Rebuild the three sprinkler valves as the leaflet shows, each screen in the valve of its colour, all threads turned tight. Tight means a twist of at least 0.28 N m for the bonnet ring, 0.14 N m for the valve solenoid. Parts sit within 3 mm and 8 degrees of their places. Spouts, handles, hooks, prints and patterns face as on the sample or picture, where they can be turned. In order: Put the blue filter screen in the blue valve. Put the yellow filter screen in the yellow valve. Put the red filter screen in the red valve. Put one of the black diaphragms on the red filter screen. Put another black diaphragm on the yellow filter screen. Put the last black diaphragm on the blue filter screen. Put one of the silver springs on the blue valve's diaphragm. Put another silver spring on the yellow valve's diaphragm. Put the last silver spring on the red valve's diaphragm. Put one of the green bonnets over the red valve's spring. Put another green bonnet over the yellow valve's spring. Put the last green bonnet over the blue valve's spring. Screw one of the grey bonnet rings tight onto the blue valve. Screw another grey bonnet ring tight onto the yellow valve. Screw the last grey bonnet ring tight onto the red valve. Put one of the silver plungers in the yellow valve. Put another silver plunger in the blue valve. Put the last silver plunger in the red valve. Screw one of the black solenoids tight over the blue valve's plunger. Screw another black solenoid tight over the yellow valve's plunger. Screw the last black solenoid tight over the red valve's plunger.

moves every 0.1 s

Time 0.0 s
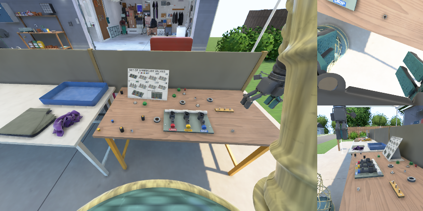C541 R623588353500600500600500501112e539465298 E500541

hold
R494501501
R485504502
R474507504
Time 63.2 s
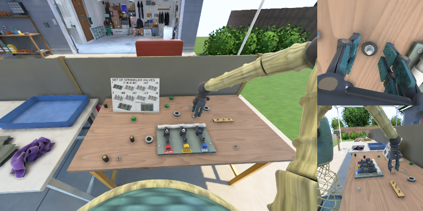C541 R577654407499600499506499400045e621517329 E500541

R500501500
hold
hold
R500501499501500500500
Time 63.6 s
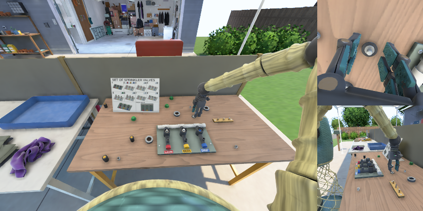C541 R577655407499600499506499400045e621517329 E500541

R501505498
R502507498501500499500
R501509499500500499486
R500507500
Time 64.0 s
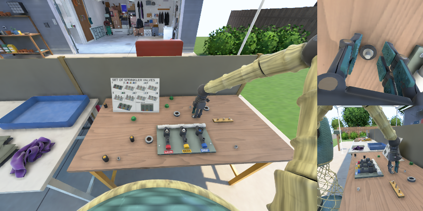C541 R578658407500600500506500400032e620517330 E500541

R500505500
R500503500
hold
hold
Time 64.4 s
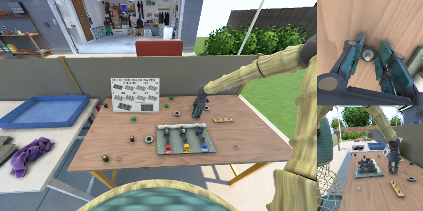C541 R578659407500600500506500400031e620518331 E500541

R500500500500500500477
hold
hold
hold
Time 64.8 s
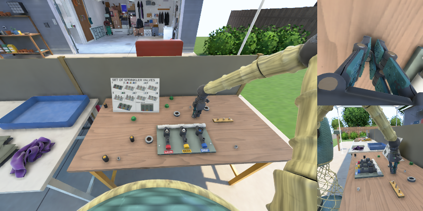C541 R578659407500600500506500400010e620518331 E500541

hold
R500494499
R500485499e505493492
R500475493e508487485
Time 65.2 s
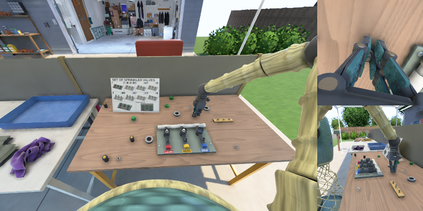C541 R578655406500600500506500400010e621516329 E500541

R500468484e509479478
R499468472e510474473
R499473460500500500500e511472469
R500480452e512473467
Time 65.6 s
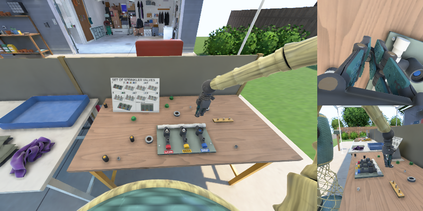C541 R578642392500600501506501400010e625506318 E500541

R500486449e511476467
R500491449e509479469
R500493450e508481471
R500496456e506484476
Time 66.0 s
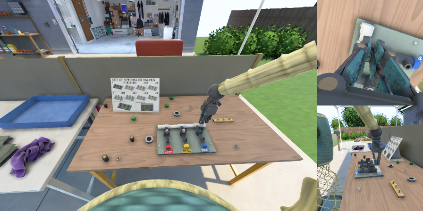C541 R578638371500600501506501400010e629496304 E500541

R500500464e503489483
R499503476499500500500
R499505488
R500504495
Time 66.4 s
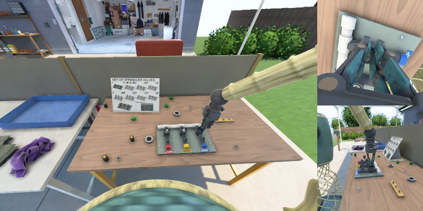C541 R578639362500600501506501400010e629492299 E500541

hold
R500500500
hold
hold
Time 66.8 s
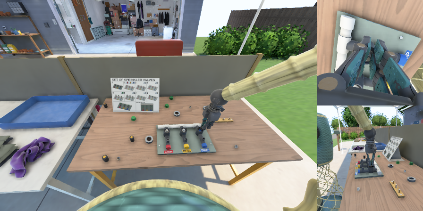C541 R578640362500600501506501400010e629492299 E500541

hold
hold
R498501500
R496503500
R495503500
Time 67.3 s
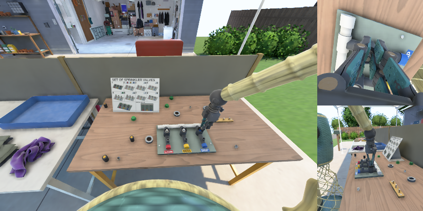C541 R577640362500600500506500400010e628492300 E500541

R495502500
R495502499
R495503500
R496504500
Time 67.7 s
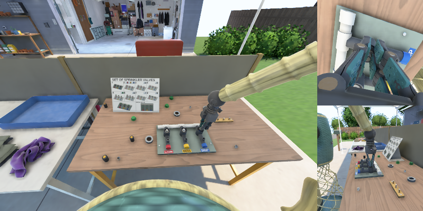C541 R575642362500600500506500400010e626492303 E500541

R497504500
R499504500
R500505500e503505503
R500506500e503505504
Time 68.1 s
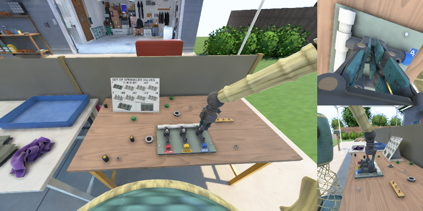C541 R575644362500600500506500400010e626493304 E500541

R500505500e500503504
Re499501502
hold
hold
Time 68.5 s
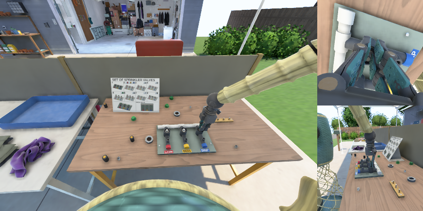C541 R575645362500600500506500400010e626494305 E500541

R500500500
R500500500500500500511
hold
hold
hold
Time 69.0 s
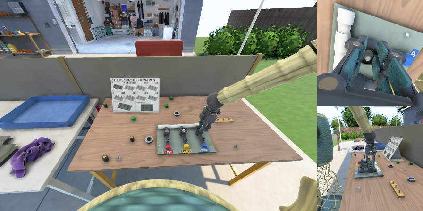C541 R575645362500600500506500400021e626494305 E500541

R500498500
R499490500
R503484498500500500523
R515487492
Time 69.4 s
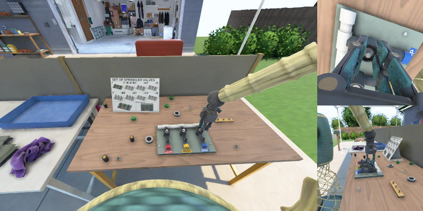C541 R575641362500600500506500400022e627492302 E500541

R528494486e525502473
R539502482e531507470
R544508480e529508470
R544511479e527508471
